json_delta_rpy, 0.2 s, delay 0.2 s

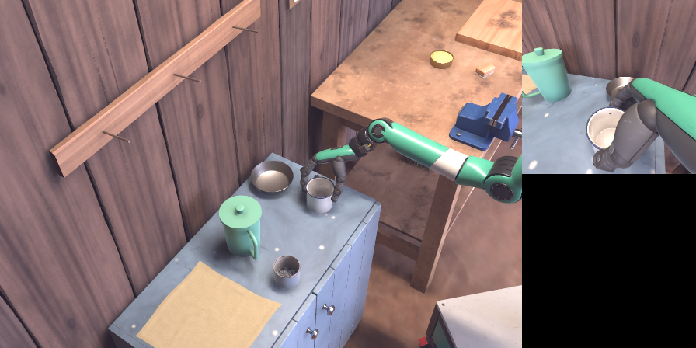R 674 -373 64, 35 43 -83, 77 -64 0, 78, tips 22 7 153, 30 104 154, 6 106 155. Camera 1007 772 1414, -9 -68 -73, -98 18 -4

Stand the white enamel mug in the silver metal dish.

{"arm": {"grip": 0.50, "thumb": {"thumb_x": 0.1, "thumb_y": 4.0, "thumb_z": -1.6}, "index": {"index_x": 0.2, "index_y": -3.7, "index_z": -0.9}, "middle": {"middle_x": 0.0, "middle_y": -2.9, "middle_z": -1.1}}}
